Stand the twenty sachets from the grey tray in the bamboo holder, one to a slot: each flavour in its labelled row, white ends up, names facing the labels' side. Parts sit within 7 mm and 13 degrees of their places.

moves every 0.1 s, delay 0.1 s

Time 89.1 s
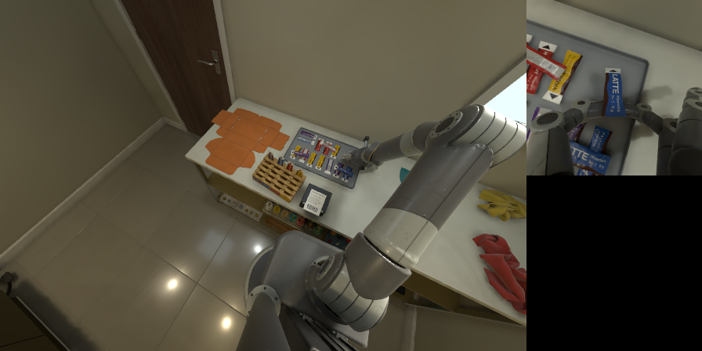C560 R632706394517587546597494476019t500476657i530621661m500518659r470618662e601565308

R499506499478501504500t500501500i500498502r500495503
R499507499477502505500t500502500i500497502r500495504
R500505500478502505500r500497503
R500502501480501504500m500501500e490530519
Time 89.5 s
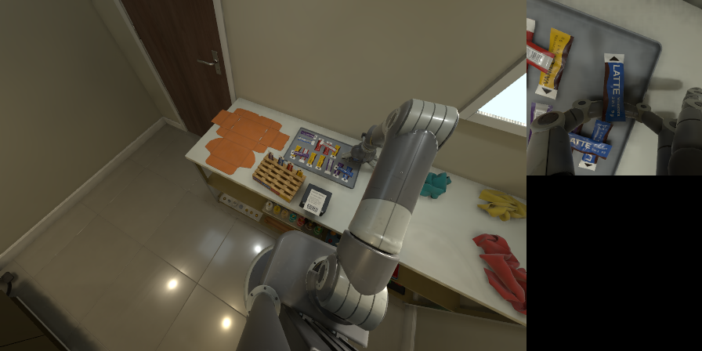C560 R631710393509598515597494476017t500477657i530618663m500517659r470616664e586571322

R499500500488501502500i500504497r500499500
Ri500506495r500502498
R500499500i500507494
Rr500504497
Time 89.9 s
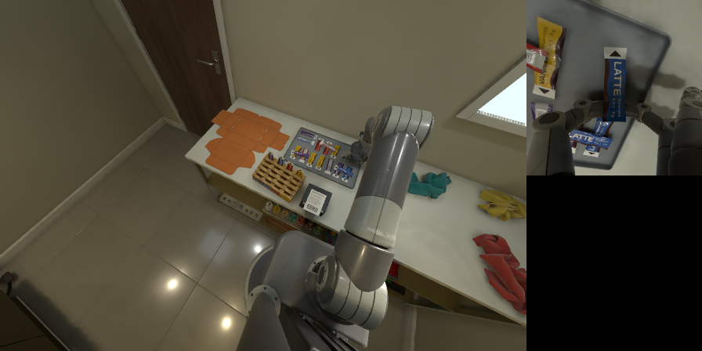C560 R631710393507600501597494476017t500478658i530617664m500518659r470616664e583579328

Rt500499500i500505496r500503498
R499500496t500498500i500503497m500503501r500503497
R498499490t500495500i500505496m500507501r500504496
R496493483t500493500i500505495m500509501r500505496
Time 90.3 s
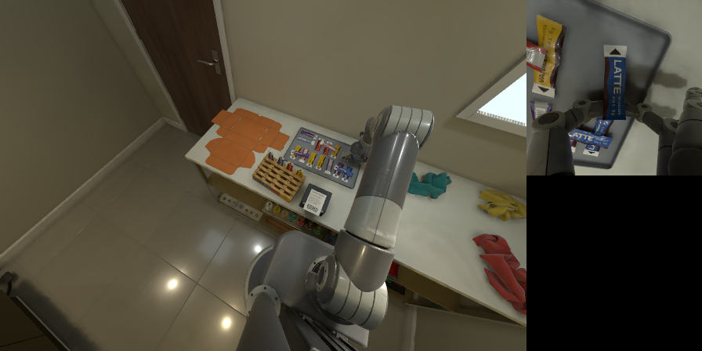C560 R630710390507600501597494476022t500476658i530620661m500521660r470620661e583577327

R496486481500501500500i500505496m500507500r500505496
R500478499499504502500
R506473524498507504500
R510480540499506504500
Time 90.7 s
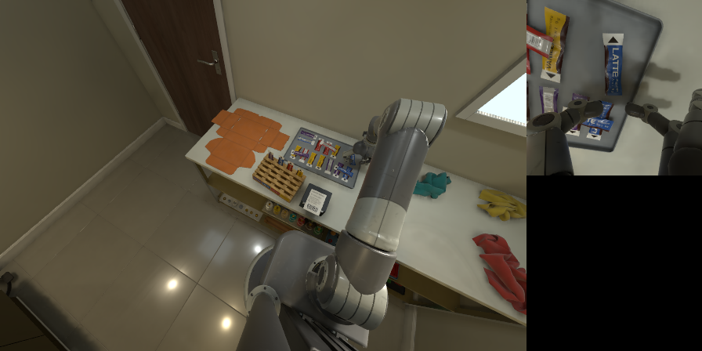C560 R630702389505600500596495472033t500471657i530625657m500527660r470625657e582572325

R510492544500502503500
R509501541500497501500
R508508536501493500500
R505515522501494500500
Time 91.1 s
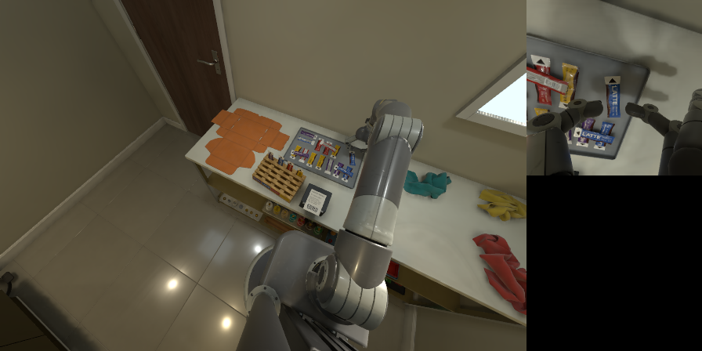C560 R634699407502600499596498471034t500470657i530625657m500528660r470625657e585587330

R502519509501497500500
R500513503
R500504501
hold
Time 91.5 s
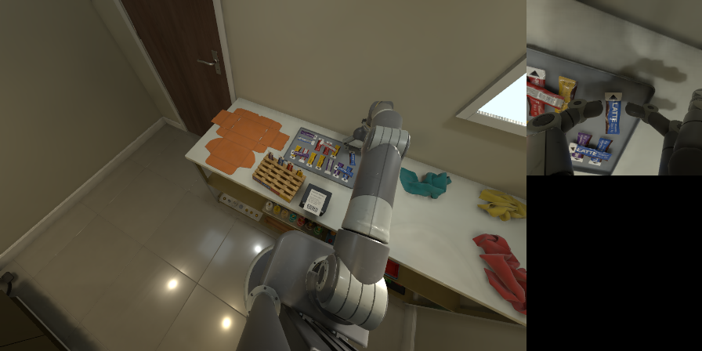C560 R635705411502600500597498475034t500470657i530625657m500528660r470625657e588599332

R500500499500499500500
hold
hold
R501507499
